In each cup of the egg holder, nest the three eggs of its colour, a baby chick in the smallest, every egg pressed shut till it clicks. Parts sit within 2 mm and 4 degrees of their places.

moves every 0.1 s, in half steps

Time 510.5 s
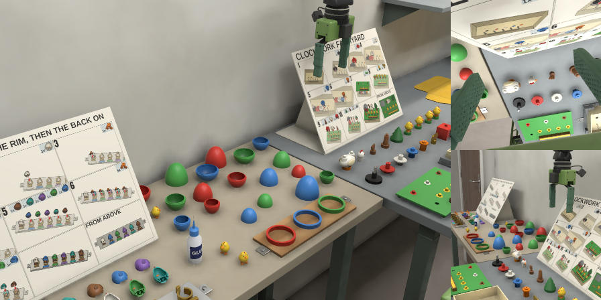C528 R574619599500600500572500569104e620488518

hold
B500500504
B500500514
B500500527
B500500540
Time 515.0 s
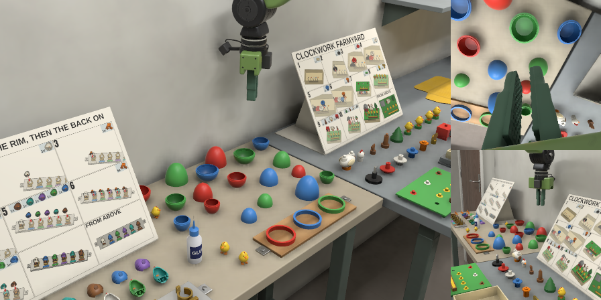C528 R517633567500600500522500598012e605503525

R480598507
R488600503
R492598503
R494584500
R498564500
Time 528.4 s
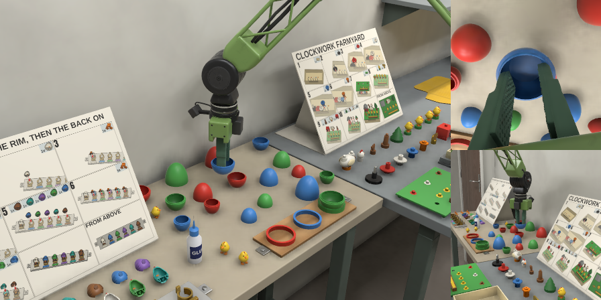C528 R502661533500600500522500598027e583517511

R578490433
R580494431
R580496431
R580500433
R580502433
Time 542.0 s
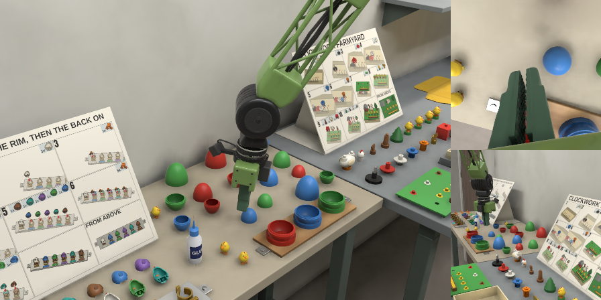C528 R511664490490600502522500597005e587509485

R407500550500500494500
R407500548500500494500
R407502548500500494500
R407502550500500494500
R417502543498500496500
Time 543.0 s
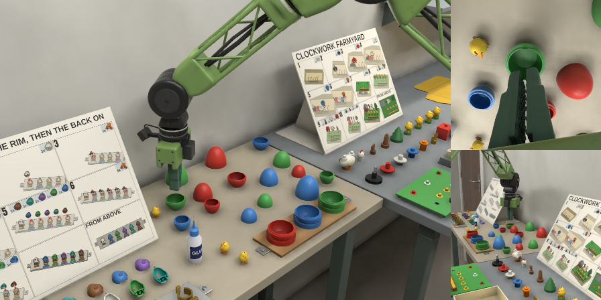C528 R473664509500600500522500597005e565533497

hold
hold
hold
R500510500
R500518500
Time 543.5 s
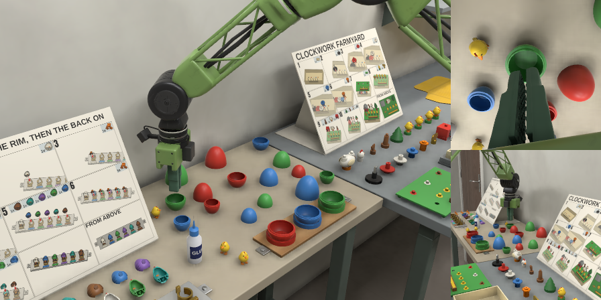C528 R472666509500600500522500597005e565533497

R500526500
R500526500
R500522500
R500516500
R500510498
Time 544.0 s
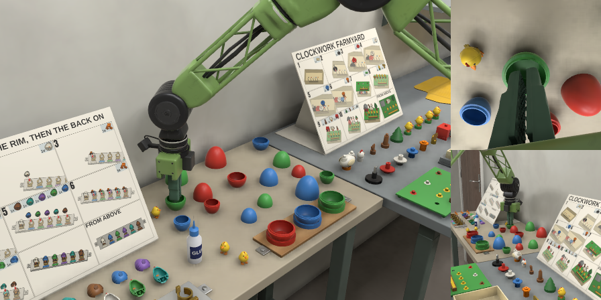C528 R472672509500600500522500597005e562536497

R500508500
R500504500
hold
hold
R500500500500500500513
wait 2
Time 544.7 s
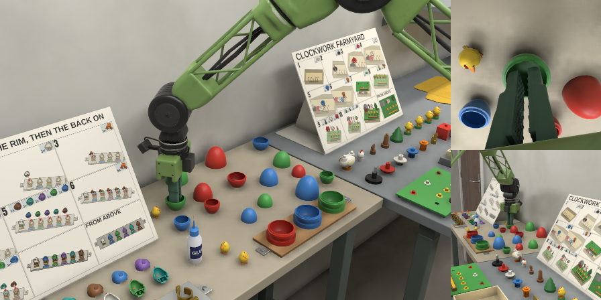C528 R472672509500600500522500597013e562537497

hold
hold
R500496500
R500488500
R502476500
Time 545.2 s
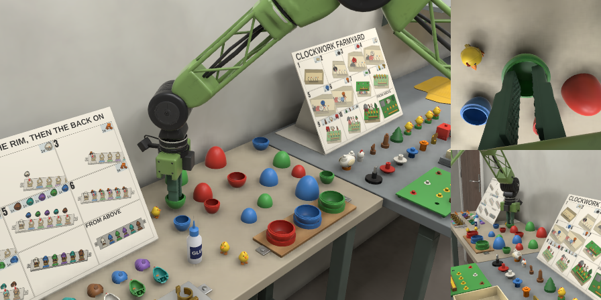C528 R472671509500600500522500597015e563536497

R510466499
R530456500
R550450501
R572460501
R588474500
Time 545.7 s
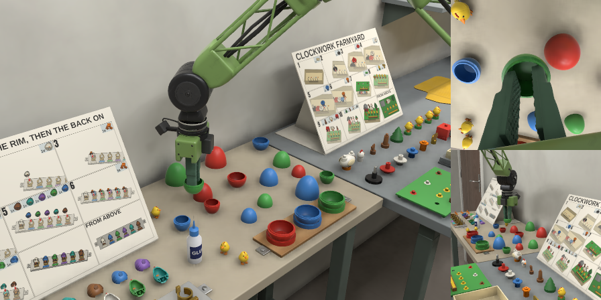C528 R483660509499600500522500597015e572524497

R596484500
R598490500
R598498500
R598500500
R598500502
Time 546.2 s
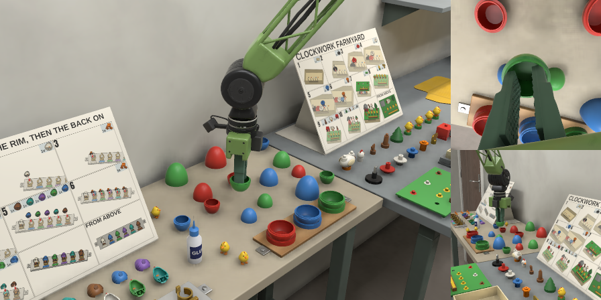C528 R513658509499600500522500597015e587510497

R598498502
R598498500
R598500500
R598500500
R598500500
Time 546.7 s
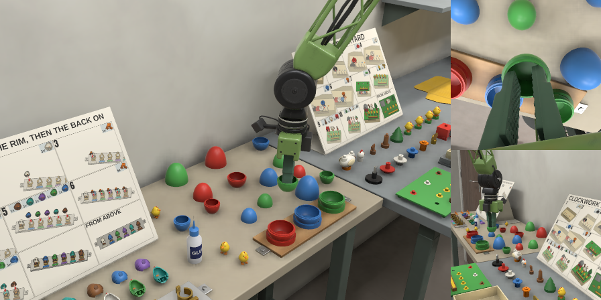C528 R540658509499600500522500597015e601499498

R598498500
R596500500
R582500501
R562500500
R542500499
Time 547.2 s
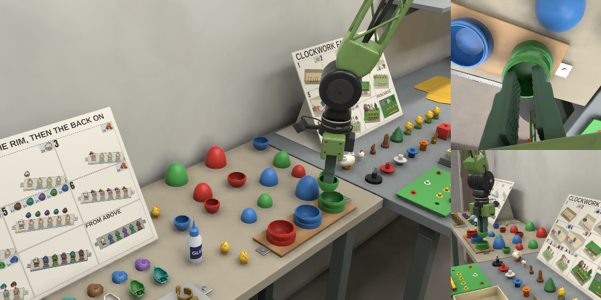C528 R562658509499600500522500597015e613492498

R526500500
R512500501
hold
hold
R500510500
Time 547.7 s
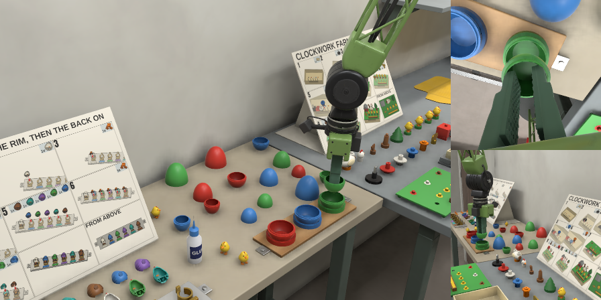C528 R564658510500600500522500597015e614491498

R500522500
R500532500
R500536500
R500534500
R500526500
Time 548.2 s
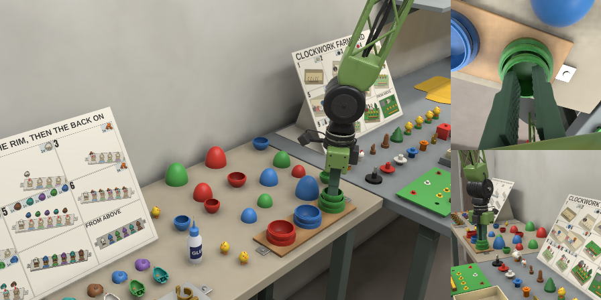C528 R564667510500600500522500597015e607496500

R500518500
R500514500
R500508500
R500504500
hold
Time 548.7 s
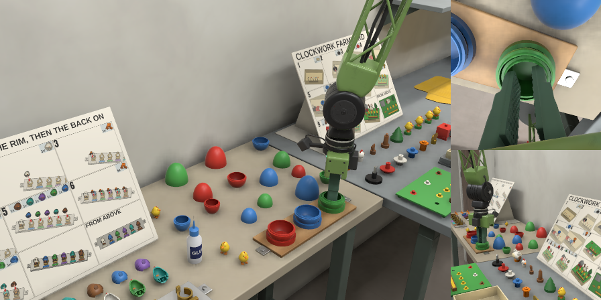C528 R564670510500600500522500597015e604498501

hold
R500500500500500500492
hold
hold
hold
R500498500
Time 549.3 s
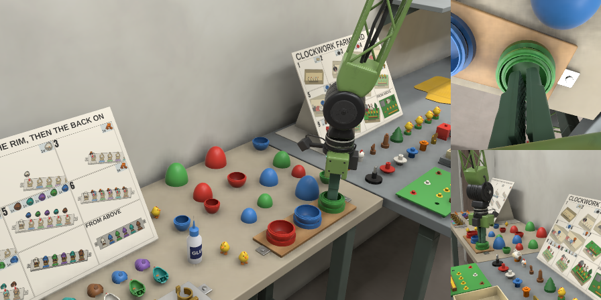C528 R565670510500600500522500597005e604498501

R500494500
R498486502
R497480508
R489476523
R479474543
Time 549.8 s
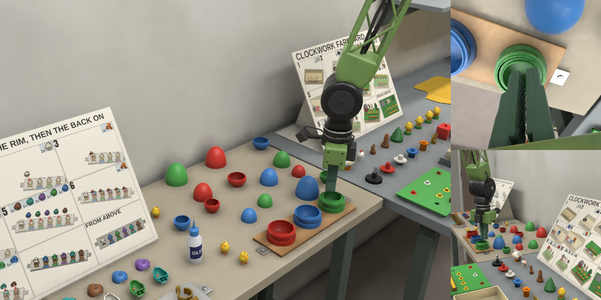C528 R563665513500600500522500597005e607496502

R470478564502500502500
R461482581
R456488591
R454492593500500502500
R456496593
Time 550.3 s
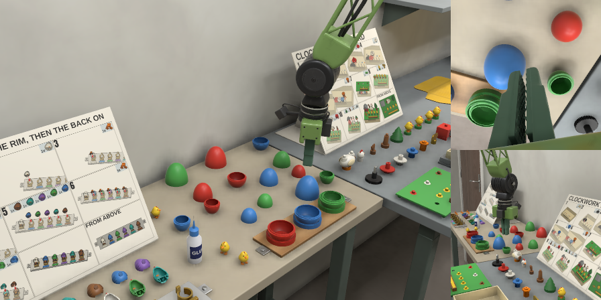C528 R553661534499600500522500597005e608498513

R456498593
R454500593502500502500
R454500593502500504500
R456500593
R456504593
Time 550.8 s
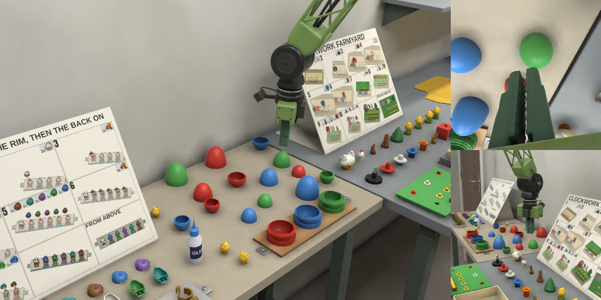C528 R539661562497600501522500597005e604505528

R456504593502500502500
R456506593
R459508583500500504500
R466512568
R477512548502500502500
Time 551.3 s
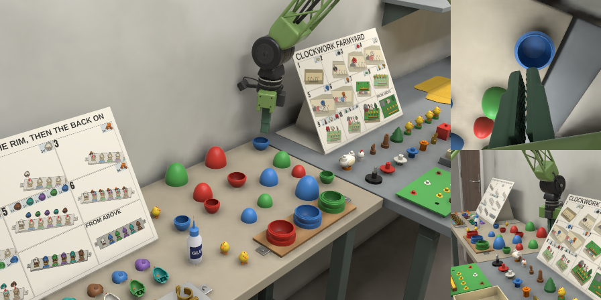C528 R529663583495600500522501598005e599514542

R486514527
R493508512
R496504506
hold
hold
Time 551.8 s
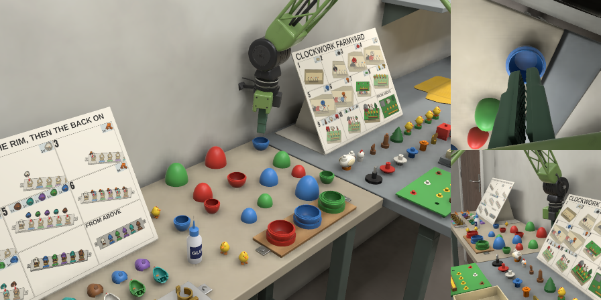C528 R527665587495600501522500598005e597517544

R500510500
R500518500
R500526500
R500526500
R498524500
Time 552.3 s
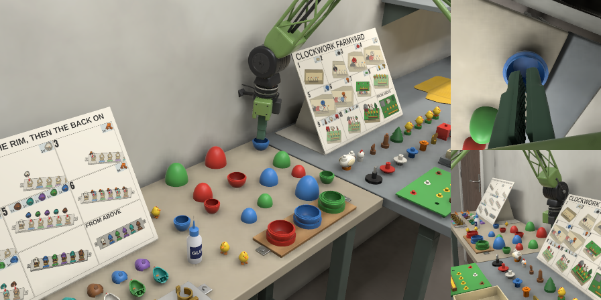C528 R527670587495600501522500598005e595520545

R500518500
R500510500
R500506500
hold
hold
hold
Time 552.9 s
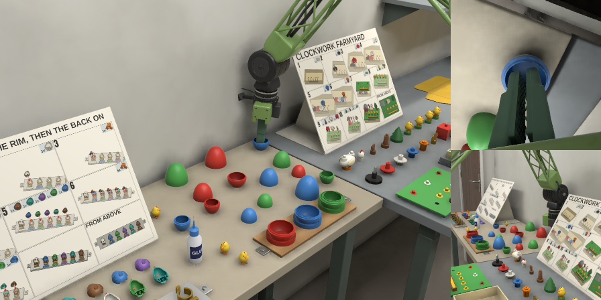C528 R527672587495600502522500598005e593521546

R500500500500500500513
hold
hold
hold
R500498500
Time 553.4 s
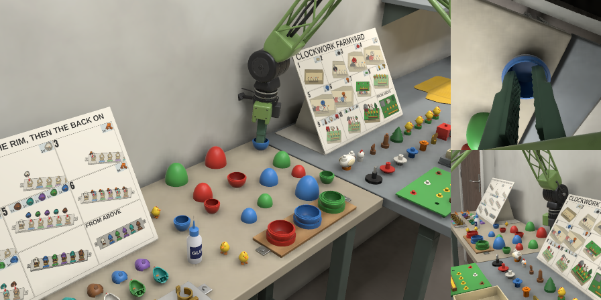C528 R527672587495600502522500598015e593521546

R500492500
R500482498
R502470496
R505460482
R509454457
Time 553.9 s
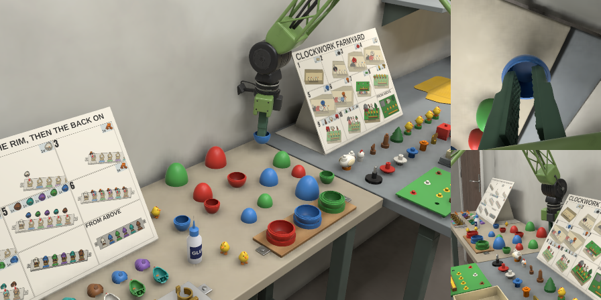C528 R527665584495600502522500597015e596517543

R514456433
R519464417
R522474406
R522482402
R522490402
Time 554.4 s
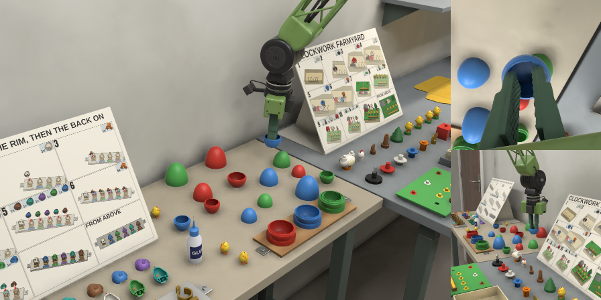C528 R533657560495600502522499597015e602506528

R522492402
R524496400
R522498400
R522500400
R522498402
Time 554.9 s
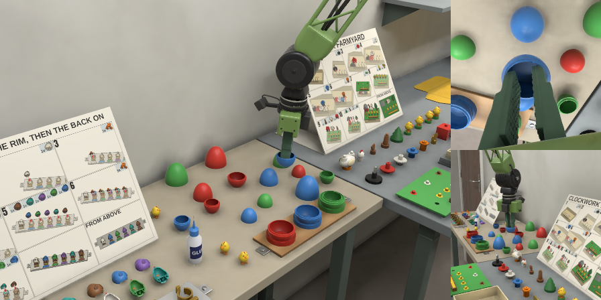C528 R539656532495600502522499597015e605499512

R522500402
R522502400
R524502400
R522502402
R518504411
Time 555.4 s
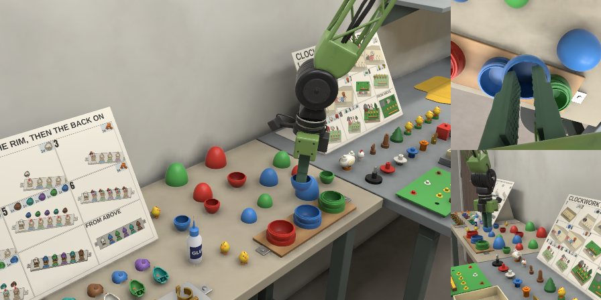C528 R545657505495600502522499598015e607495496

R517504427
R513506447
R508506467
R503506484
R502502494
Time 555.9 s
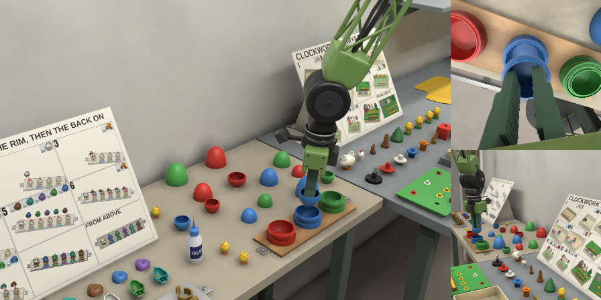C528 R548658495495600502522499597015e607494488

hold
hold
hold
R500510500
R500522500
R500534500
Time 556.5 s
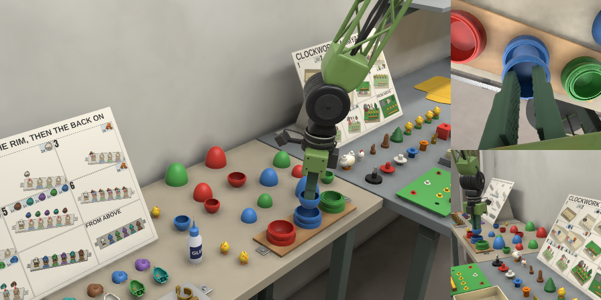C528 R548661495495600502522500598015e605495488

R500536500
R500532500
R500526500
R500520500
R500514500
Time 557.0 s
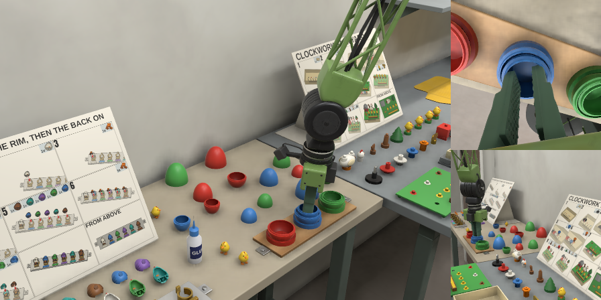C528 R548669495495600502522500597015e598500489

R500506500
R498504500
hold
hold
R500500500500500500492
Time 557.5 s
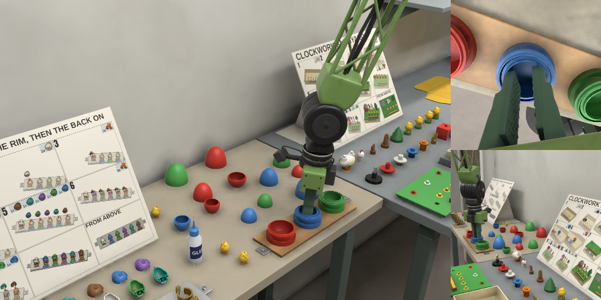C528 R548670495495600502522500598015e597501489

hold
hold
hold
hold
R500496500
R500490500
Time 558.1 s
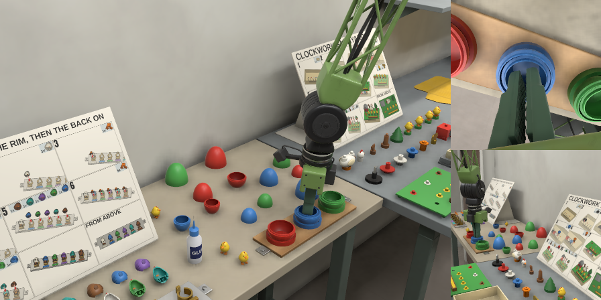C528 R548670495495600502522500597005e598501489

R494484506
R485482515
R470484532
R455488549500500498500
R438492566498500496500
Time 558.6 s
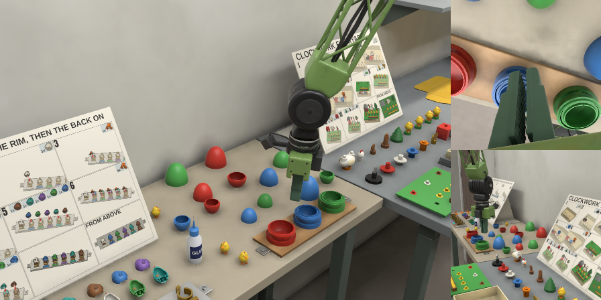C528 R540665503496600501522500598005e599500493

R429496577
R427498581500500498500
R425500579
R425500579500500498500
R427502579
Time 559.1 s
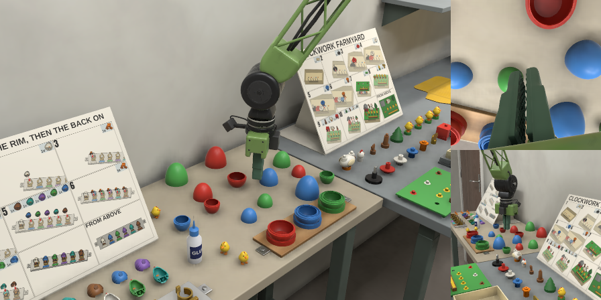C528 R521664523499600500522500598005e590509506

R438500566500500498500
R453500551
R468500534
R481500521
R491500509
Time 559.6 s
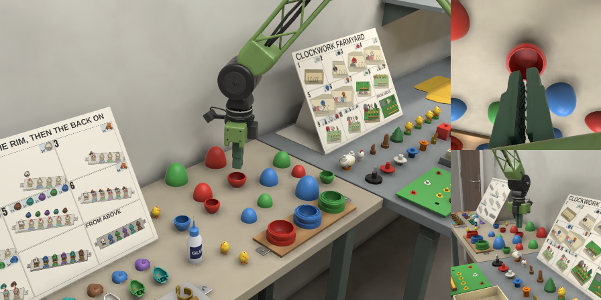C528 R509664536500600500522500598005e584516513

hold
hold
hold
R500510500
R500518500
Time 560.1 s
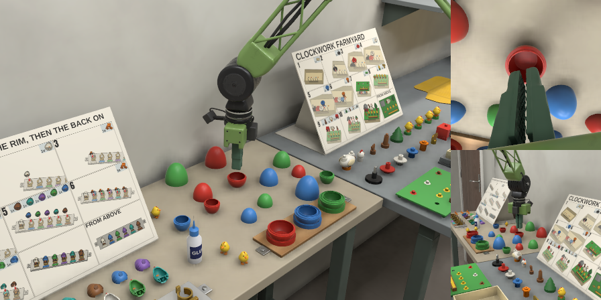C528 R509666536499600500522500598005e584516514

R500526500
R502526498
R500522498
R500516500
R500510500
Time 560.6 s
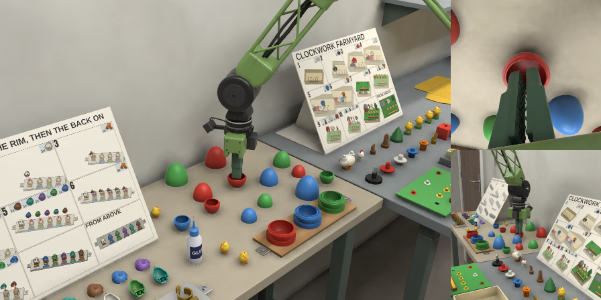C528 R509671536499600500522500598005e581520514

R500506500
hold
R500502500
hold
hold
R500500500500500498513
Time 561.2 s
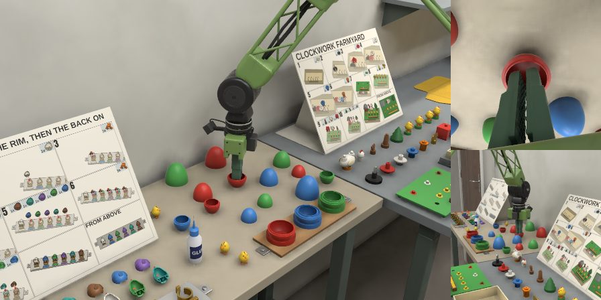C528 R509672536499600500522500598005e580520515

hold
R500500500500500500500
hold
hold
R500496500
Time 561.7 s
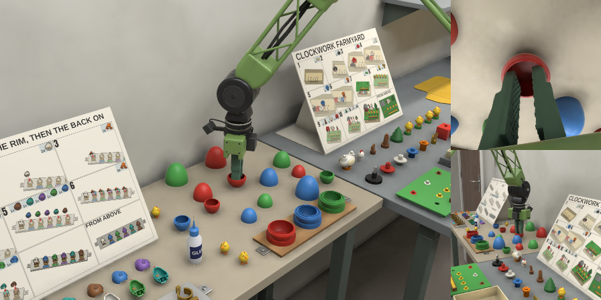C528 R509672536500600500522500598015e580520515

R500488500
R500476498
R503464492
R512456471
R521454449
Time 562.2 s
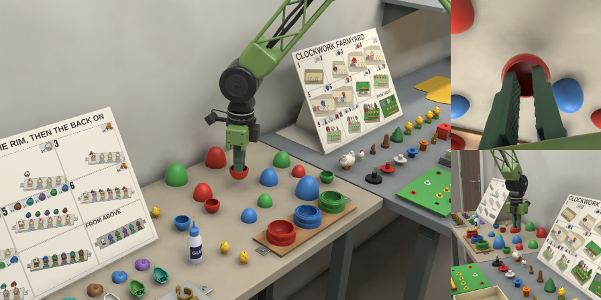C528 R511664531500600500522500598015e584515512

R527462428
R535474416
R536484408
R536492406
R536496406
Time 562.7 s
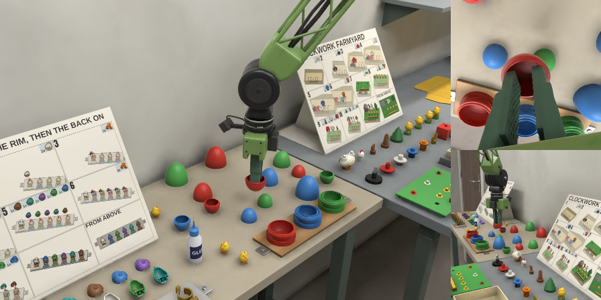C528 R519658510500600500522500598016e592506497

R538498407
R538500407
R536500410
R531500422
R524500438
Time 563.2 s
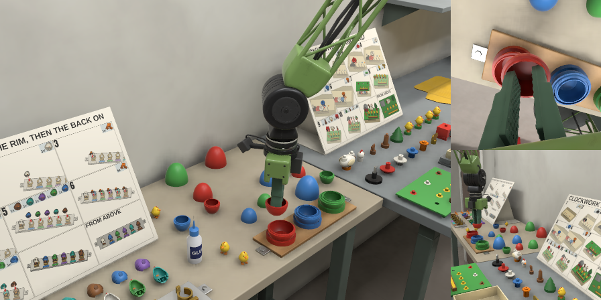C528 R530658484500600500522500598016e597501483

R515500459
R509500477
R503500490
hold
hold
hold
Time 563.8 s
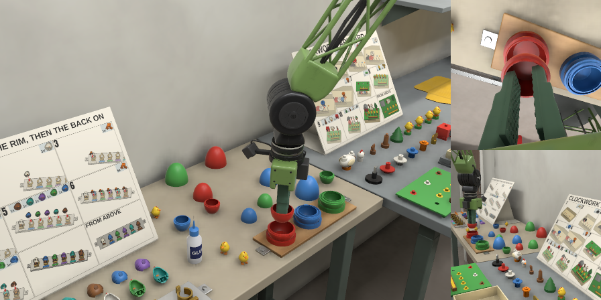C528 R532658479500600500522500598016e598500479

R500510500
R500522500
R500534500
R502538500
R502534500
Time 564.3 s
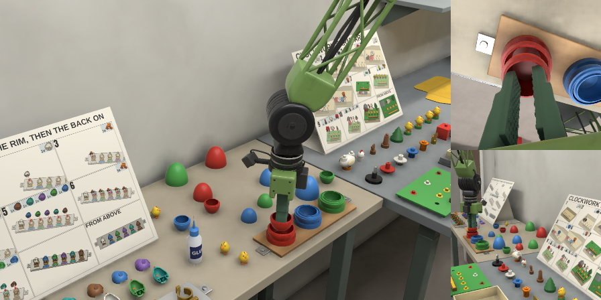C528 R532664479500600500522500598016e593504479

R502526500
R500518500
R498514500
R500508500
R500504500
